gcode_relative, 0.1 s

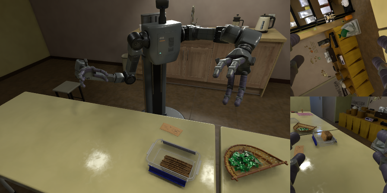R 273 -594 315, 96 25 -8, 26 -96 11, 137, tips 22 -78 176, 22 78 176, -22 78 176, -22 -78 176. L 910 -168 477, 49 -76 -44, -1 50 -87, 138, tips 22 78 176, 22 -78 176, -22 -78 176, -22 78 176. Camera 1279 -617 799, -78 28 -55, 37 93 -5

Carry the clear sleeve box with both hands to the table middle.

T1 G91 G1 X0.1 Y-0.1 Z0.3 A0.0 B0.0 C0.0 S121.6
T1 M100 (thumb) 0.0 2.2 0.1
T1 M100 (index) 0.0 -4.7 0.1
T1 M100 (middle) 0.0 -4.7 0.1
T1 M100 (ring) 0.0 4.7 0.1
T2 G91 G1 X0.0 Y0.0 Z0.0 A0.0 B0.0 C0.0 S122.1
T2 M100 (thumb) 0.0 -2.1 0.0
T2 M100 (index) 0.0 4.3 0.1
T2 M100 (middle) 0.0 4.3 0.1
T2 M100 (ring) 0.0 -4.3 0.1
